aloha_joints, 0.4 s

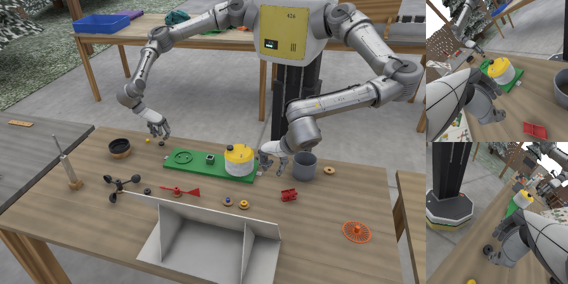R joints 53 61 -65 78 119 -71 -92, 598 -363 56, 0 0 -100, -28 96 0, 36, tips 14 25 134, 26 77 136, 6 76 135, -11 43 71. L joints 60 57 -64 92 112 -62 -61, 627 216 131, -1 0 -100, 12 99 0, 33, tips 15 -26 134, 26 -75 135, 7 -75 136, -11 -44 71. Torso joints 792. Base. Camera 1369 545 847, -64 -50 -59, -57 82 -7
[1.043, 0.997, -1.123, 1.606, 1.950, -1.082, -1.066, 0.32, 0.015, -0.026, 0.134, 0.026, -0.075, 0.135, 0.007, -0.075, 0.136, -0.011, -0.044, 0.071, 0.917, 1.069, -1.136, 1.353, 2.083, -1.239, -1.611, 0.35, 0.014, 0.025, 0.134, 0.026, 0.077, 0.136, 0.006, 0.076, 0.135, -0.011, 0.043, 0.071, 0.792, 0.000, 0.000, 0.000]

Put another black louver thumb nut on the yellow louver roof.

[1.042, 0.997, -1.123, 1.606, 1.950, -1.082, -1.066, 0.32, 0.015, -0.026, 0.134, 0.026, -0.075, 0.135, 0.007, -0.075, 0.135, -0.011, -0.044, 0.072, 0.892, 1.020, -1.132, 1.282, 2.064, -1.236, -1.654, 0.34, 0.015, 0.024, 0.134, 0.026, 0.077, 0.136, 0.006, 0.076, 0.135, -0.011, 0.044, 0.070, 0.792, 0.000, 0.000, 0.000]
